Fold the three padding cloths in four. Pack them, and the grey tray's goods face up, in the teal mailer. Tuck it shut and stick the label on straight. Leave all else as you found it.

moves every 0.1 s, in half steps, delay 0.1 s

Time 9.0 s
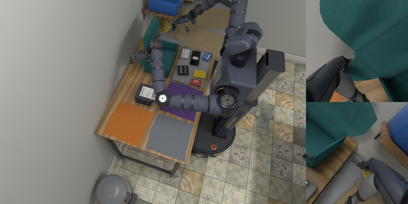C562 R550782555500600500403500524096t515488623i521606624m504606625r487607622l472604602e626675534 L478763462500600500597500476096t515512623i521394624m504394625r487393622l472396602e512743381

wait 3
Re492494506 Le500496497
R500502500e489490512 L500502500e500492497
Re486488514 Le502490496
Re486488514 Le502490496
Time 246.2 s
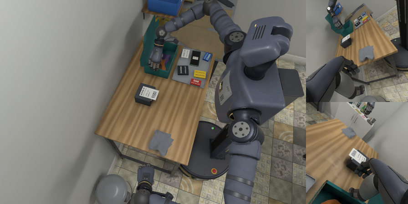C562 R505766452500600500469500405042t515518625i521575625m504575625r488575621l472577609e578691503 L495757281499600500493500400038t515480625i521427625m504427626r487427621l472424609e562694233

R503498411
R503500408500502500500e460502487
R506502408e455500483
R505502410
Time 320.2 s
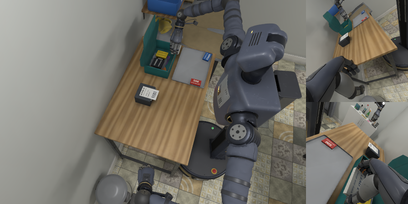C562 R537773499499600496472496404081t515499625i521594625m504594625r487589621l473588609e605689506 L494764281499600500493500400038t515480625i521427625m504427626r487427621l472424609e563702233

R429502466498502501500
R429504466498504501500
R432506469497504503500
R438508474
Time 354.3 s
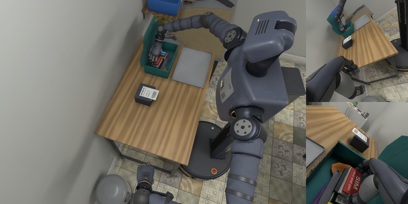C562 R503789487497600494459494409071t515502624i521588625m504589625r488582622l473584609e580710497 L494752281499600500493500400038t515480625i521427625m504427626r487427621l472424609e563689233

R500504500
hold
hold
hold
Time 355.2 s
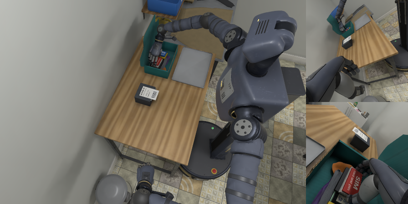C562 R503790487497600494459494409075t515500624i521590625m504590625r488584622l473586609e580710497 L494752281499600500493500400038t515480625i521427625m504427626r487427621l472424609e563689233

Rt500496500i500506500m500505500r500510500l500507499
Rt500499500r500510500l500508498
Rl500507498
Rr500503500
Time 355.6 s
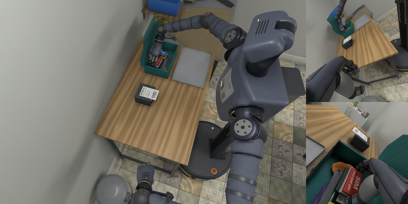C562 R503790487497600494459494409084t515497624i522596625m504595625r487595622l472595607e580710497 L494752281499600500493500400038t515480625i521427625m504427626r487427621l472424609e563689233

hold
hold
Ri499499500
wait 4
R500486500
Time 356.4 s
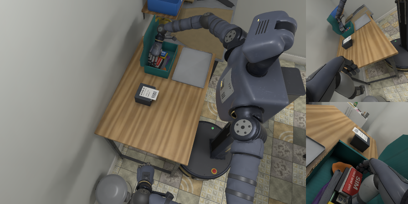C562 R503790487497600494459494409083t515498624i521595625m504595625r487596622l472597606e580710497 L494752281499600500493500400038t515480625i521427625m504427626r487427621l472424609e563689233

R500470500
R503456500497502500500
R506450500497504500500
R513450502500510500500
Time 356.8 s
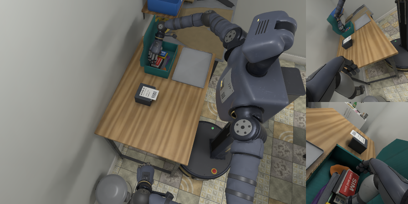C562 R504780487497600493457493410083t515498624i521595625m504595625r487596622l472597606e583706499 L494752281499600500493500400038t515480625i521427625m504427626r487427621l472424609e563689233

R521452503500518500500
R531454505498524501500
R541458508498524501500
R550462510500522500500
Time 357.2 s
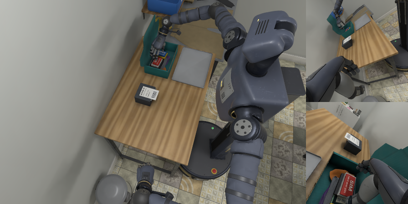C562 R511771488496600494443493418083t515498624i521595625m504595625r487596622l472597606e594694504 L494752281499600500493500400038t515480625i521427625m504427626r487427621l472424609e562689233

R554466512500522500500
R549476511499518498500
R537484510499514498500
R521494506
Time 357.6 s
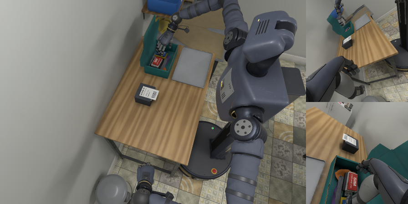C562 R520766490495600494434493425083t515498624i521595625m504595625r487596622l472597606e603679506 L495752281499600500493500400038t515480625i521427625m504427626r487427621l472424609e563689233

hold
hold
hold
R504486492498500501500
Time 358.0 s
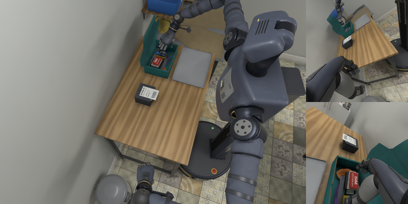C562 R521766490496600494433493426083t515498624i521595625m504595625r487596622l472597606e603678506 L494752281499600500493500400038t515480625i521427625m504427626r487427621l472424609e563689233

R508472485498502504500
R513458476498504504500
R518448469495504504500
R521442466494504505500
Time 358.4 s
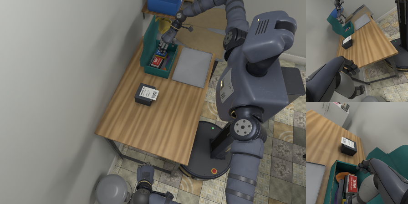C562 R523758486493599492432489428083t515498624i521595625m504595625r487596622l472597606e606669505 L494752281499600500493500400038t515480625i521427625m504427626r487427621l472424609e563689233

R521442466494504505500
R518442466495504504500e537458487
R517444467495504504500e542474488
R515454474495504504500e538484489
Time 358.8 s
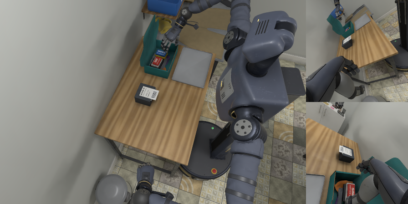C562 R527745478489599489430484430083t515498624i521595625m504595625r487596622l472597606e614659502 L494752281499600500493500400038t515480625i521427625m504427626r487427621l472424609e563689233

R513468481497502503500e528494492
R507484489
hold
hold
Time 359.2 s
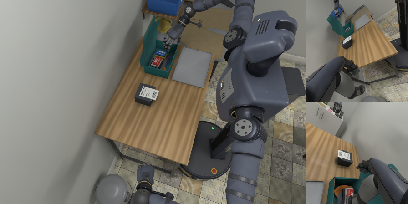C562 R529741476487599488429483431083t515498624i521595625m504595625r487596622l472597606e618658501 L494752281499600500493500400038t515480625i521427625m504427626r487427621l472424609e563689233

R498500501
hold
R499502496
R494512490496504498500
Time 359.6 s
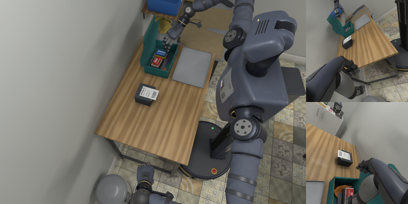C562 R529741475487598488429483431083t515498624i521595625m504595625r487596622l472597606e618658501 L495752281499600500493500400038t515480625i521427625m504427626r487427621l472424609e563689233

R485524479493506495500
R474534467492508494500
R467544455489512493500
R464552439485516492500
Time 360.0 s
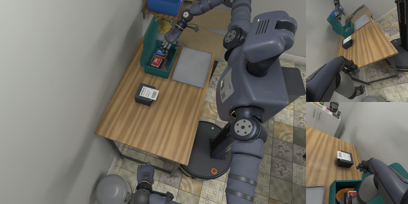C562 R524748468491598483425482437083t515498624i521595625m504595625r487596622l472597606e612665504 L494752281499600500493500400038t515480625i521427625m504427626r487427621l472424609e563689233

R462556425478522493500
R462556412472526495500
R463554403466530494500
R463548398459536495500e472602495
